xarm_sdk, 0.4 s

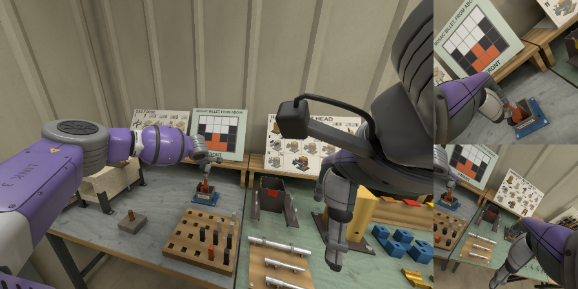R 408 -17 1102, 0 0 -100, 100 0 0, 96, tips 15 -12 123, 21 106 124, 4 106 125, -13 107 122. L 668 368 918, 6 13 -99, -95 -30 -9, 2, tips 15 -35 124, 16 -58 125, 7 -45 62, -10 -43 56. Base. Camera 188 46 1280, 82 46 -34, 49 -87 0
right.set_servo_cartesian([408.4, -17.3, 1102.3, -180.0, 0.0, 89.9])
right.set_gripper_position(850)
right.move_thumb(15.0, -12.1, 123.1)
right.move_index(21.1, 105.7, 124.2)
right.move_middle(3.9, 106.3, 125.3)
right.move_ring(-12.5, 106.7, 121.6)
left.set_servo_cartesian([667.8, 368.0, 918.3, -174.6, 5.9, -72.0])
left.set_gripper_position(19)
left.move_thumb(15.1, -34.6, 123.8)
left.move_index(15.9, -58.1, 125.3)
left.move_middle(6.7, -45.2, 62.5)
left.move_ring(-10.2, -42.6, 55.8)
base.move(0.0, 0.0, 0.0)

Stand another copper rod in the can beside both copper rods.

right.set_servo_cartesian([408.4, -17.4, 1102.6, -180.0, 0.0, 89.9])
right.move_thumb(14.9, -12.0, 123.1)
left.set_servo_cartesian([673.1, 370.0, 898.2, -173.7, 6.6, -71.4])
left.set_gripper_position(0)
left.move_thumb(18.8, -60.6, 112.4)
left.move_index(20.9, -31.8, 113.0)
left.move_middle(6.7, -45.2, 62.3)
left.move_ring(-10.1, -42.6, 55.8)
